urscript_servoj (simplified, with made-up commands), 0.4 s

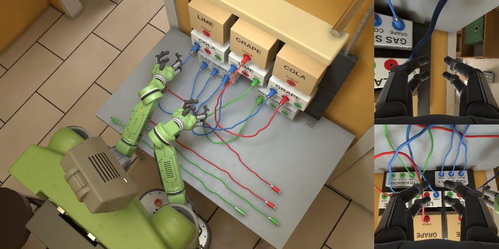R joints -49 -31 81 76 -6 -102 -20, 504 56 202, 81 1 -59, -1 100 0, 29, tips 18 -22 147, 18 22 147, -18 22 146, -18 -21 146. L joints 2 -23 58 89 0 -70 -53, 629 294 192, 86 33 -40, -36 93 0, 28, tips 18 22 146, 18 -22 147, -18 -22 146, -18 21 146. Torso joints 619. Base. Camera 75 -365 1571, 24 28 -93, 60 -79 -9
right: servoj([-0.8545, -0.5433, 1.4131, 1.3264, -0.1007, -1.7810, -0.3559])
right: rq_move(197)
right: set_thumb([0.018, -0.022, 0.147])
right: set_index([0.018, 0.022, 0.147])
right: set_middle([-0.018, 0.022, 0.146])
right: set_ring([-0.018, -0.021, 0.146])
left: servoj([0.0396, -0.4090, 1.0185, 1.5499, -0.0084, -1.2273, -0.9176])
left: rq_move(198)
left: set_thumb([0.018, 0.022, 0.146])
left: set_index([0.018, -0.022, 0.147])
left: set_middle([-0.018, -0.022, 0.146])
left: set_ring([-0.018, 0.021, 0.146])
set_torso([0.619])
set_base([0.000, 0.000, 0.0000])

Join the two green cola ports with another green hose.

right: servoj([-0.9387, -0.8165, 1.5426, 1.5150, -0.0812, -2.1912, 0.0571])
right: set_ring([-0.018, -0.022, 0.146])
left: servoj([-0.0572, -0.4228, 1.0522, 1.5143, -0.1997, -1.5458, -0.4839])
left: rq_move(199)
left: set_index([0.018, -0.022, 0.146])
left: set_middle([-0.018, -0.021, 0.146])
set_base([0.000, 0.000, 0.0004])
